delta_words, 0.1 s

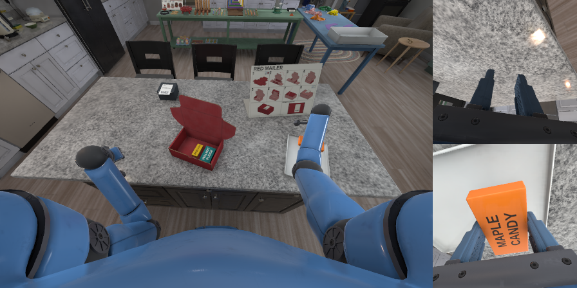R 537 673 479, 26 96 -9, 37 -1 93, 64. L -459 580 325, -32 84 45, -82 0 -57, 34. Base. Head 0 55. Camera 1758, 0 82 57, 100 0 0

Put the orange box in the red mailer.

R left 43 up 4 near 29 tipaway 1 ccw 6 tipright 1 close 2 L right 0 B500500500
